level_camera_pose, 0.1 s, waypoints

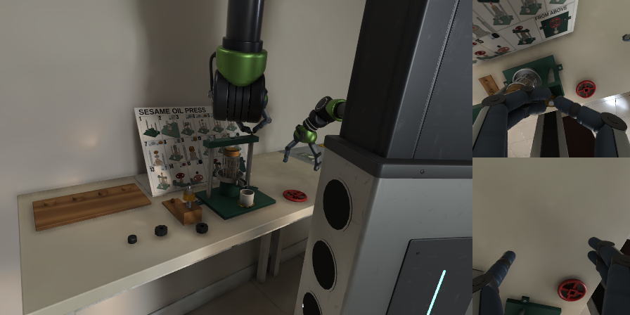R 288 346 1045, 0 100 0, 85 0 -52, 113, tips 0 -66 146, 12 65 147, -12 65 147. L 67 208 911, 1 100 0, 97 0 26, 7, tips 0 12 129, 12 -9 129, -12 -13 131. Base. Camera 1242, 2 31 95, 100 -8 0
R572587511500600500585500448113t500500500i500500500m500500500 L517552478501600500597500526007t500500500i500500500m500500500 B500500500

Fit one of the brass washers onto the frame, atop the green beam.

R572587511500600500586500449114m500500499 L517552478500600500597500526004t500500499m500502500
